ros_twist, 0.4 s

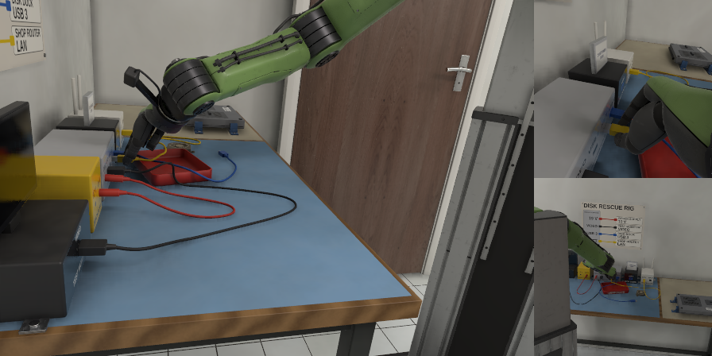R 324 -670 41, 27 -42 -86, -73 -67 10, 1, tips 13 36 123, 16 59 125, 7 45 63, -10 43 56. Base. Camera 814 -99 268, -83 -45 -33, -51 86 10

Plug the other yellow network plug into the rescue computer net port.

twist: {linear: {x: 0.009, y: -0.006, z: 0.001}, angular: {x: 0.02, y: -0.01, z: 0.00}}
gripper: {position: 0.000}
thumb: {thumb_x: 0.010, thumb_y: 0.047, thumb_z: -0.039}
index: {index_x: 0.014, index_y: -0.048, index_z: -0.045}
middle: {middle_x: -0.002, middle_y: 0.000, middle_z: -0.001}
ring: {ring_x: -0.002, ring_y: 0.000, ring_z: -0.001}
cmd_vel: {linear: {x: 0.000, y: 0.000}, angular: {z: 0.000}}
